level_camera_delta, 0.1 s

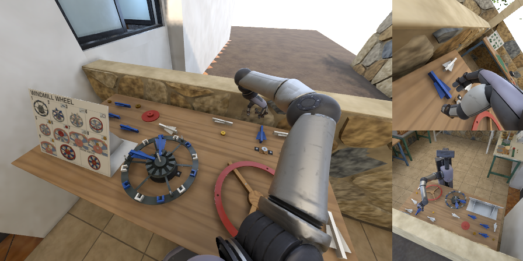R 283 403 500, -1 100 0, 97 1 -26, 39, tips 13 13 105, 20 64 105, 5 65 106, -9 34 55. Base. Head -26 46. Camera 536, 0 72 70, 100 0 0

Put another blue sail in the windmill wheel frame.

R558525509500508499499t500501500i500500500m500500500r500500500 B500500500 E500500
